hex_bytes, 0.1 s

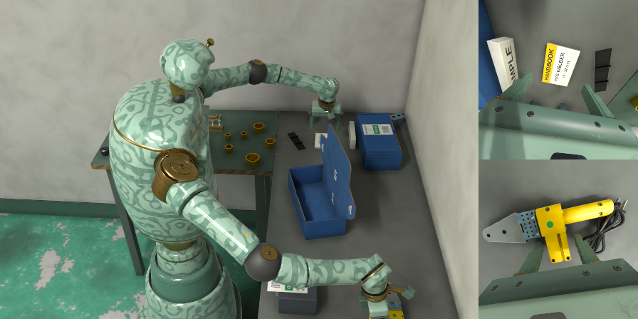R 328 1193 785, 20 98 -1, -6 0 -100, 60. L 297 1142 1668, 2 99 15, -99 -1 17, 96. Base. Camera 1222, -3 61 79, 100 5 0

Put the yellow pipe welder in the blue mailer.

8067FC7FE800800800CBC80080080080080080020E800800800
